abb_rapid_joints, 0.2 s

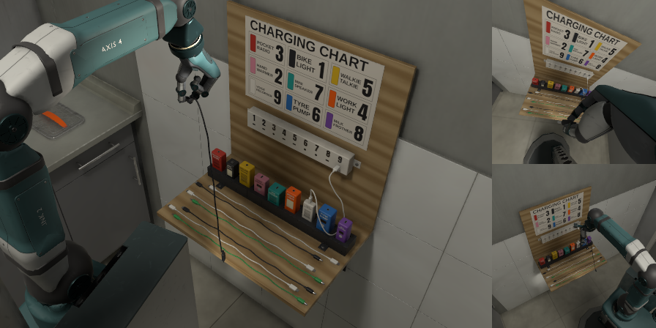R joints 100 -6 99 72 34, 18 -399 1400, 38 20 -90, -58 -71 -40, 0, tips 15 36 124, 16 56 125, 7 45 63. Torso joints 784. Base. Camera -458 323 1989, 32 -67 -67, -91 -42 0
MoveAbsJ [100.5,-6.2,98.7,71.9,34.0], vmax, fine, tool0;
g_MoveTo 0.0;
Set_thumb [15.4,36.2,123.8];
Set_index [16.4,55.8,125.1];
Set_middle [6.6,45.1,62.5];
Set_torso [784.3];
Set_base [0.0,0.0,0.0];

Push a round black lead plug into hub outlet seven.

MoveAbsJ [100.7,-10.8,106.8,68.7,33.7], vmax, fine, tool0;
Set_thumb [17.1,48.0,119.9];
Set_index [18.6,44.6,121.2];
Set_middle [6.5,45.1,62.4];
Set_base [-0.1,0.0,0.0];
